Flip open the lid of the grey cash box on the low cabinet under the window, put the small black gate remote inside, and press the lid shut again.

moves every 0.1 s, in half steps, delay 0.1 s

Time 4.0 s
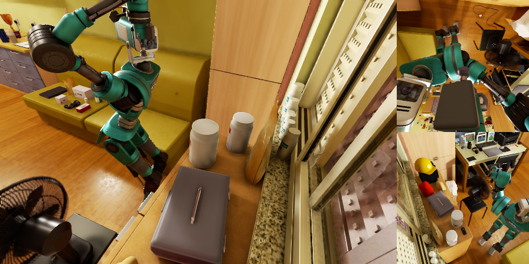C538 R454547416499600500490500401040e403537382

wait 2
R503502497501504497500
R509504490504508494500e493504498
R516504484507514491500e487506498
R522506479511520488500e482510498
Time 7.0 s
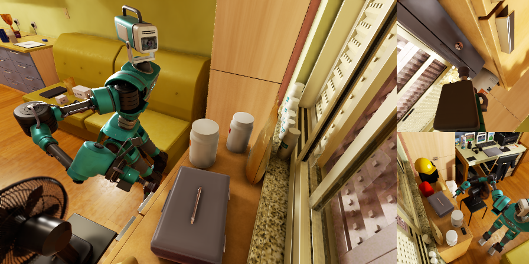C538 R472614329586547483468578554040e373590374

R501522496506508498500
R500510500
R500504500
hold
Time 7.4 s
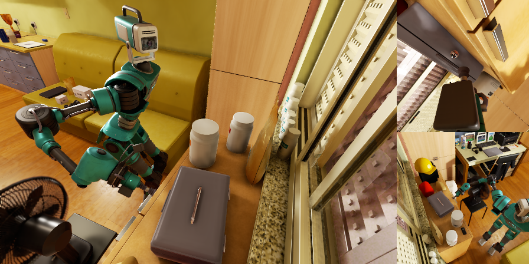C538 R472618329586547481471577558040e373592374

hold
hold
R512510498499500496500
R526522495499500490500
R533528492497500486500
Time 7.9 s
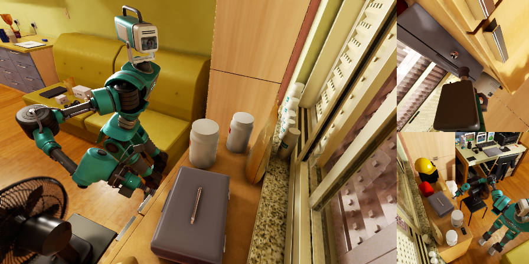C538 R473619328587546481472577557040e373594374

R535530492498500488500
R534522494497500492500
R526512495
R514506497
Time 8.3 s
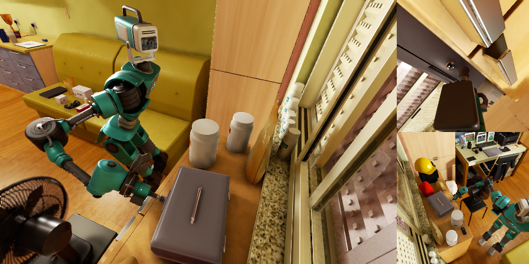C538 R480625327590538480479580556040e378604370

R506488498
R513418495
R525358493
R523394500
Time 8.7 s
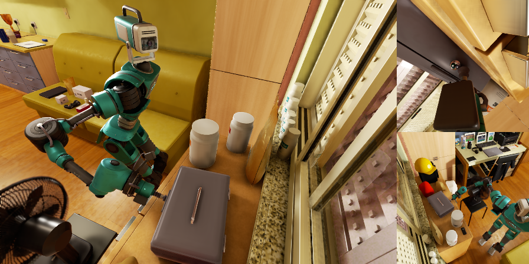C538 R483618326590538480479580556040e380598368

R511460502
hold
R502500499499500498500
hold
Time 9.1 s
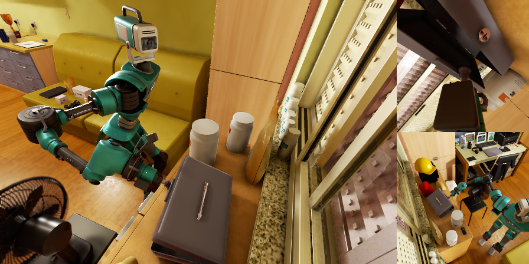C538 R486604326590538480479580556040e382589366

hold
R506482498502500506500
R513460495502500512500
R527444493505500520500
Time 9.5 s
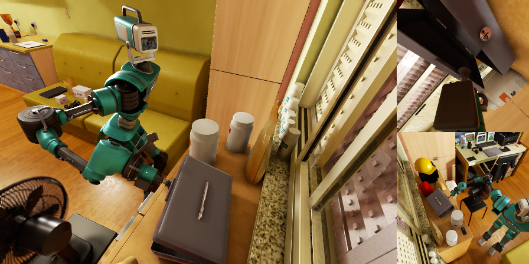C538 R487603326590539480478580556040e382587366

R540436492507500525500
R550436491506500530500
R557440488506500530500
R565446486506500530500
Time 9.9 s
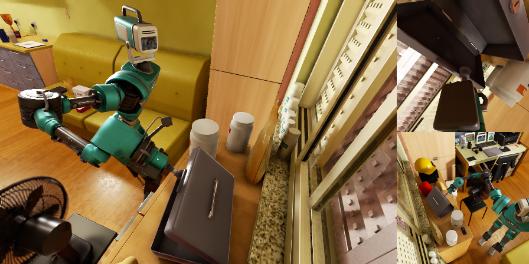C538 R494590324581556482464572559040e394570363

R567452487506500528500
R564466488505500526500e600472488
R555476489504500522500
R545484490503500516500
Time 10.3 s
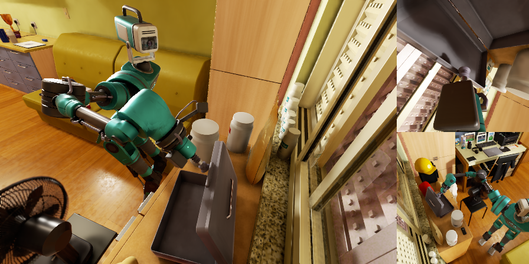C538 R508580321567573485449559563040e416560359

R540488494503500514500
R536492494502500512500
R532496493501500508500
R520498495499500504500
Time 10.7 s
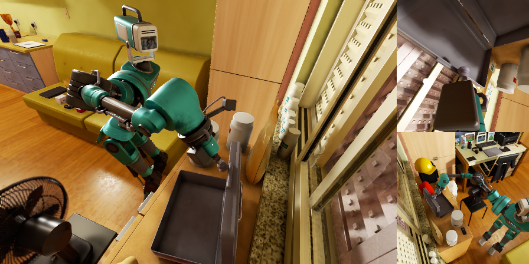C538 R517577319557581488443551564040e433555361

hold
hold
hold
hold
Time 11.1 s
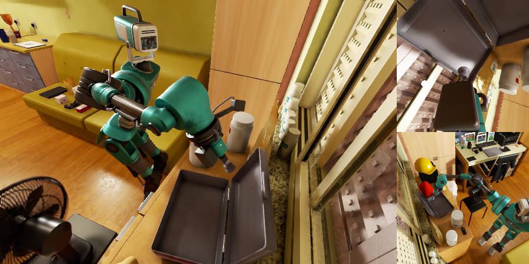C538 R520577318556582487442550564040e437555362

hold
hold
R502500523499494503500
R507500549498488505500
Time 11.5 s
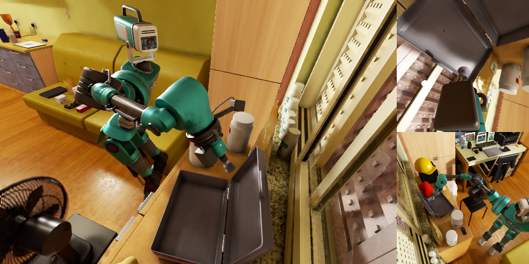C538 R520577318556582487442550564040e437555362

R510498571494480506500
R512500587491474510500
R511504598488468515500
R511504602489462517500
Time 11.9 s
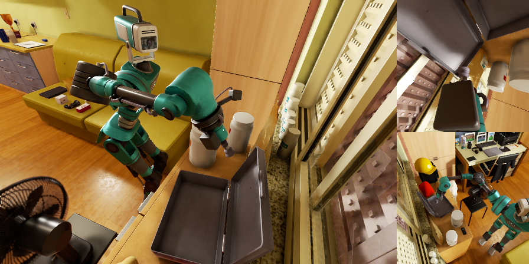C538 R522577333553584491431549553040e434551364

R513506602487458517500
R514508599485454518500
R514510599486454520500
R511512598486454520500
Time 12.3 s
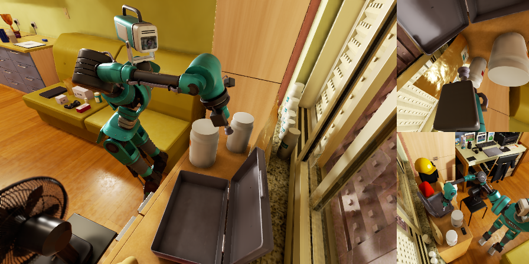C538 R525578355543590497413543523040e436545368

R508518595486452520500
R505524594486452520500e535494515
R502530590488454519500e537508504
R496538586488454519500e539512501
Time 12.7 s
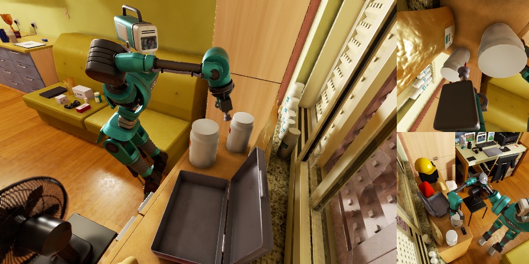C538 R527582376529596499405529485040e443541373

R488550581485454518500e535512503
R480562575485456518500e531510504
R472574559487458517500e526518495
R466582542489462517500e522520490
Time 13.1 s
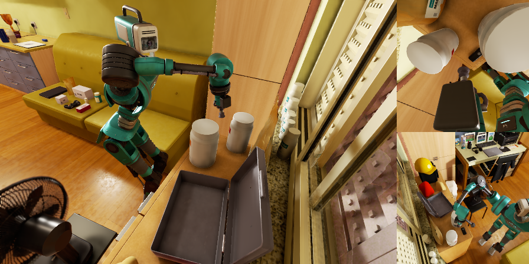C538 R524593395516599496414512451040e450543374

R464584525490468514500e516520490
R466578512491474512500e512518492
R475564502494480508500e510516492
R487542498498488505500
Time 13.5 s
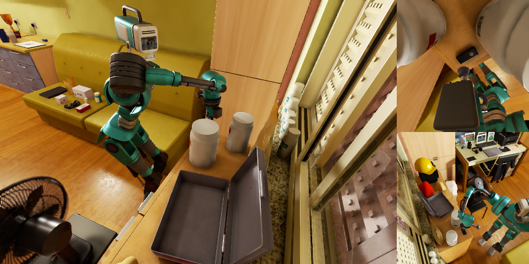C538 R517611401507599491428498430040e454548372

R493522498
hold
hold
hold
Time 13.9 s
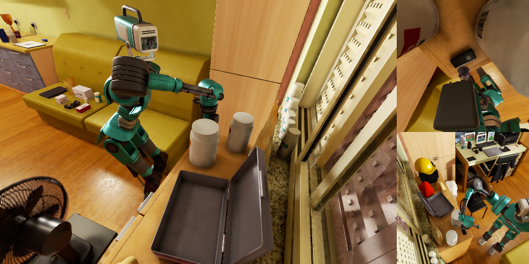C538 R515617401505599490432496426040e455549371

R503518503500500500460
R506534504
R505540502
R504536501
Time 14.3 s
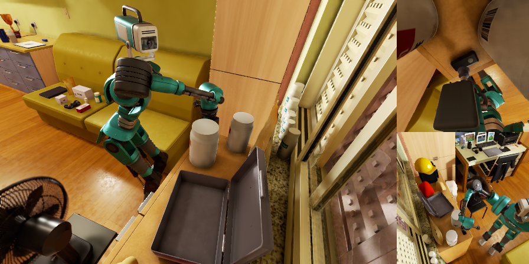C538 R515621401505599490432496426000e457550371

R502528499
R502520499
R500512500
hold
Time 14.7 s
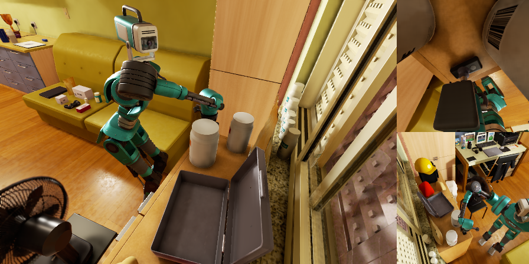C538 R516627401505599490432496427000e460552371

hold
R482490504500502500500
R465474510500504500500
R443456512500508500500
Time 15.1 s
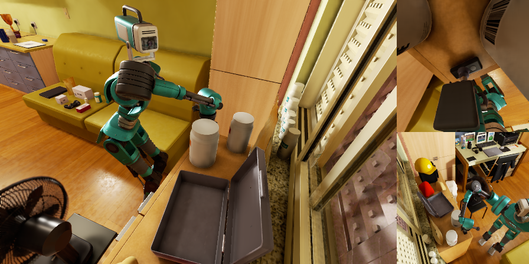C538 R513625402505599491431497427000e458552371

R425450510502512499500
R416448498502516499500
R413450482502518499500
R420452460504518499500
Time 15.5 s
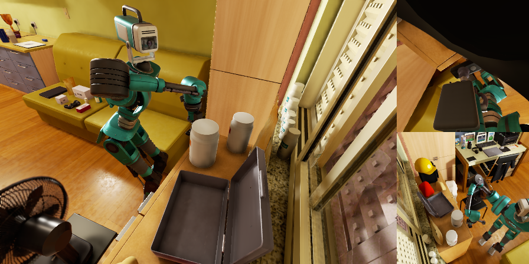C538 R497614403506599491425498434000e443549366

R433454441504520501500
R452460424503522501500
R471466411502522499500
R487474403502522499500e455552486
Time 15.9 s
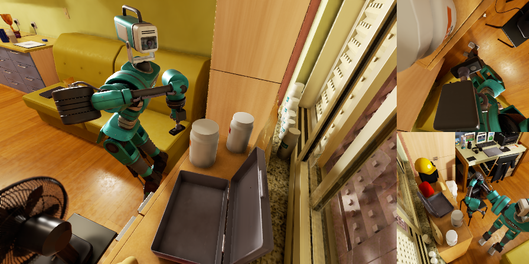C538 R484605389506600493416502446000e423564357

R498480399502522499500e459504504
R508482395502522499500e473492507
R518488394502522499500
R525494396502524499500
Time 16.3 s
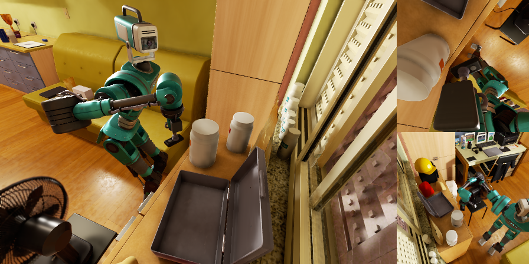C538 R485601367506600495408504461000e415570356

R530498398503522497500
R535504401503520497500
R539510401501522497500
R543522406501520497500
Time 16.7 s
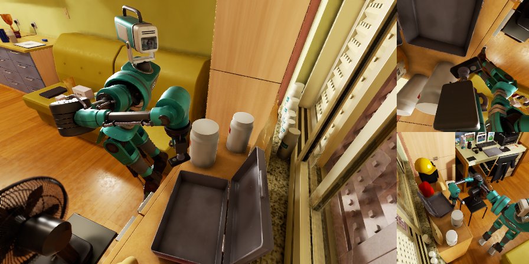C538 R491601345507600497403506477000e419571355

R544536414501518497500
R538558434501518497500
R530578453501516497500
R519582474499512498500
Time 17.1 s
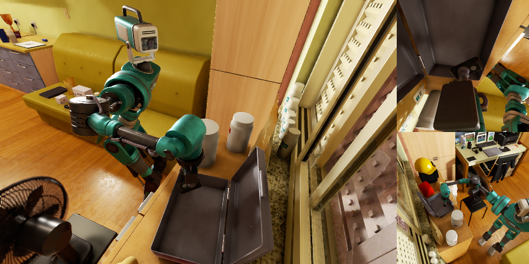C538 R500611329508600498401507490000e430570355

R507574489499508498500
R501552497
R500532500
R500516500
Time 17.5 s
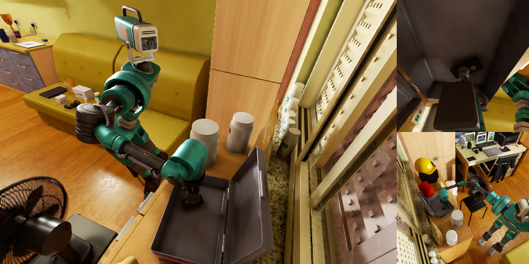C538 R501625327508600498400508495000e432575353

hold
hold
hold
R499504498502500499530
hold
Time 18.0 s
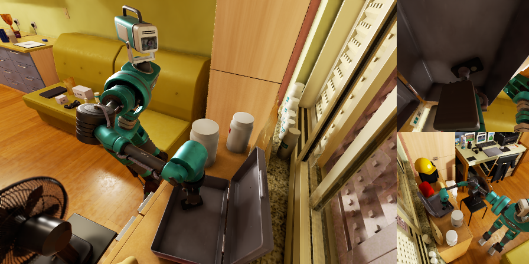C538 R502626327508600498400508495000e432575353

hold
hold
hold
R500500500
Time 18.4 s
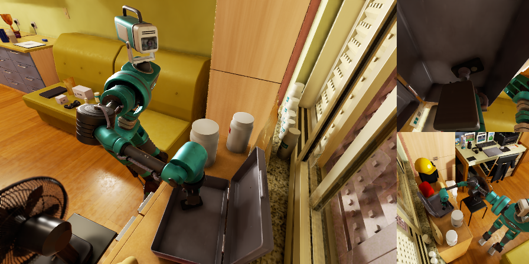C538 R501626327508600498400508495040e432576353

R500488500
R502466499499502498500
R508440499501506496500
R515418499501510491500
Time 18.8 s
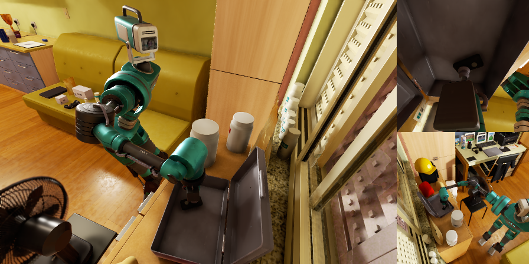C538 R502621327509600498401509496040e432575353

R527408497504518486500
R539404497507524478500
R545406497508528476500
R547406494508530474500
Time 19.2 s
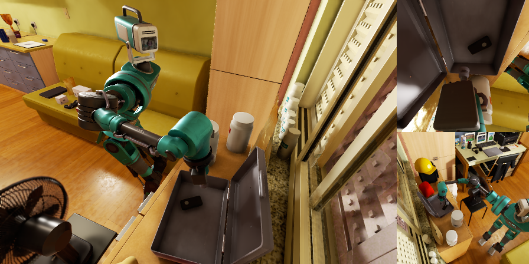C538 R509601326522598500403522512040e435567356

R547408494505530473500
R547408496505532473500
R551412495507532472500
R557418493509534471500
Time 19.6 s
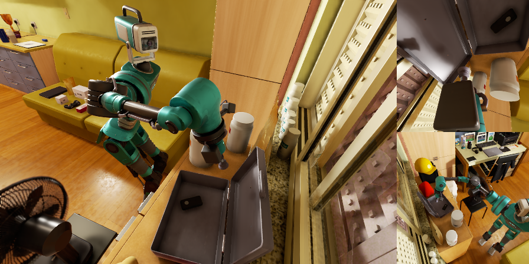C538 R519580325541591497415539535040e442560360

R568442489508534469500
R578478485508534469500
R573504485508530474500
R555516487504522482500
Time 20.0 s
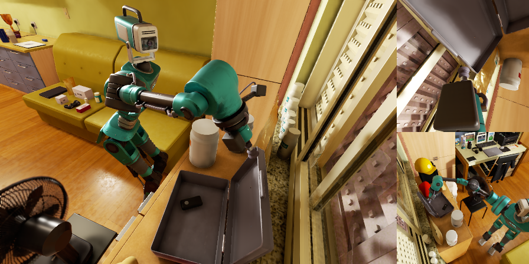C538 R535570323558581490437552558040e452558364

R533514491500512487500
R511506496500504494500
R502502499
R500500500
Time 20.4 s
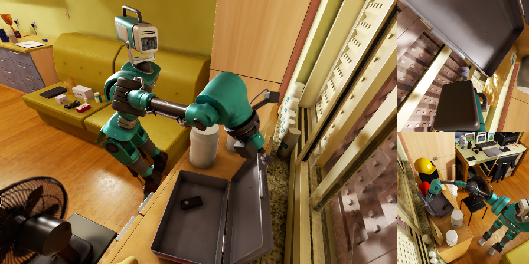C538 R541573321563577486446556563040e456560365

hold
R498508501500500500460
R494520502
R492524501
R492516501
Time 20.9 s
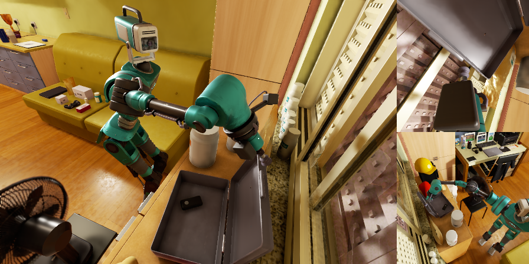C538 R540575321563577486446556563000e454560364

R482508504499500503500
R464504506500500506500
R443502512503500509500
R423508517505500513500
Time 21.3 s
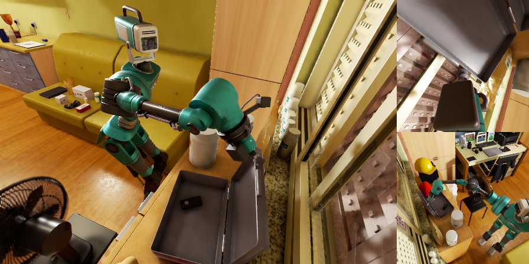C538 R536576322562577486445555563000e448560362

R413516518503500514500
R416522515501500510500
R426526513502500506500e428544477
R438530511e441554476
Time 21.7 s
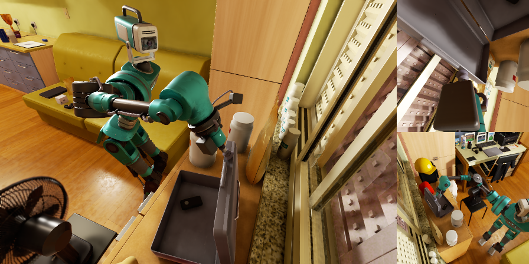C538 R518577326556582487441550564000e431561358

R448530510e455558480
R457530509e465560485
R460528508500500500500e465548491
R468528505500500494500e455532499
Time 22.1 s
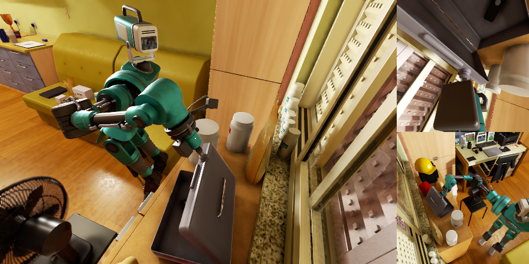C538 R506583329556582487441550564000e420574354

R474526505498500488500e447514506
R474530505497500486500
R468542505494500477500
R458558506492500465500e395498539
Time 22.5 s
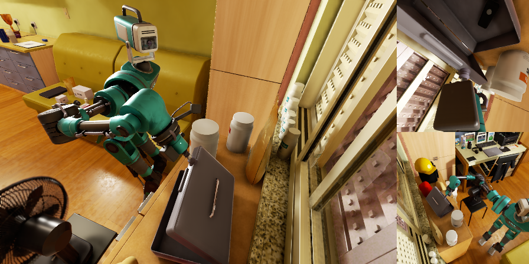C538 R500588330563576486446556563000e408577355

R458572506492500458500
R462578505493500456500
R472576504491500457500
R481568500492500458500
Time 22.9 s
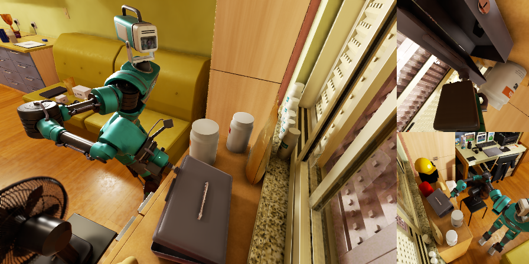C538 R491601333583552482466574558000e386583364

R489554498493500468500
R495536498496502478530
R499520498499502490500
R499506498499500498500
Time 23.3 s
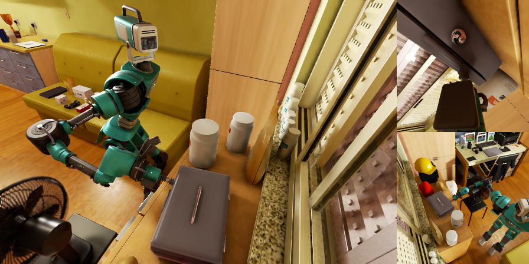C538 R488613333594528479487583554000e380605369

hold
R501502497
hold
hold
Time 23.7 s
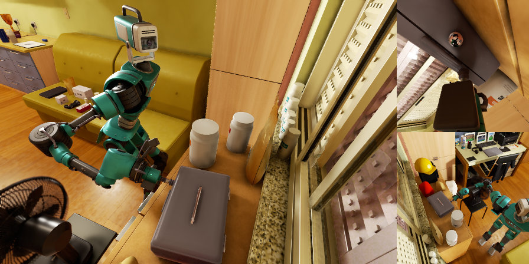C538 R487614333594527479488583554040e380607370

R493494498501500508500
R485486499504500518500
R487466494506500530500
R497448486508500540500
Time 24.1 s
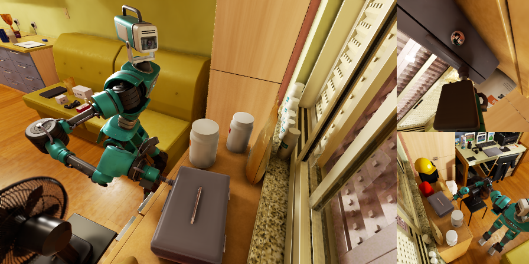C538 R486612333592533480483582555040e379600369

R518458479509500543500
R536480475511500543500
R536504477508500535500
R528524484505500526500
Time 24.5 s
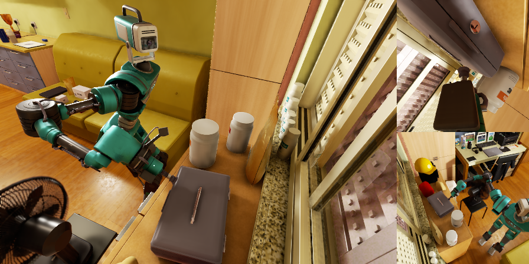C538 R489604329577562483459568560040e389579363

R514530491
R505526496501500504500
R500518500
hold
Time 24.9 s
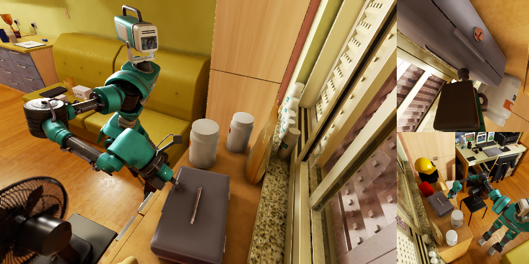C538 R493609327569571485451561562040e396577359

hold
R492486501
R484464502e484498508
R474438505
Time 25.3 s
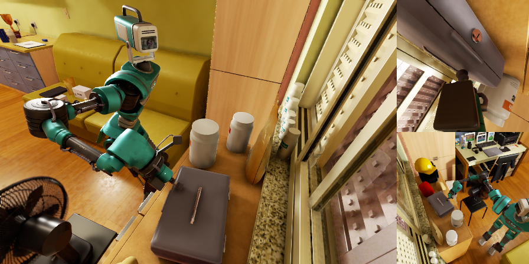C538 R492608327569571485451561562040e395577360

R467420508
R465416508
R468420507
R477440506
